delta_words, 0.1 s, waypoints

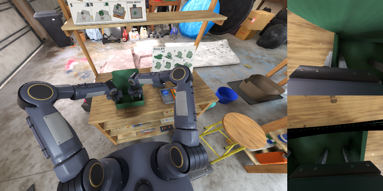R -64 666 498, 0 100 1, 98 0 18, 50. L -224 655 480, -6 95 30, 98 0 19, 17. Base. Head -12 52. Camera 1561, 0 78 62, 100 0 0

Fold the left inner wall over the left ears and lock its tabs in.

R down 15 near 1 tipaway 0 close 1 L left 7 up 1 away 16 tipaway 15 tipleft 3 close 2 B500500499 E501498
